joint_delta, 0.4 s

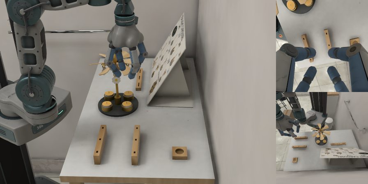R joints 11 -44 -3 92 8 92 55, 481 130 284, -1 0 -100, 87 -49 -1, 42, tips 0 -31 158, 31 0 157, 0 30 158, -30 0 157. Torso joints 578. Base. Camera 1058 -693 803, -47 72 -52, 85 53 -3

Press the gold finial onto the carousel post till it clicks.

done
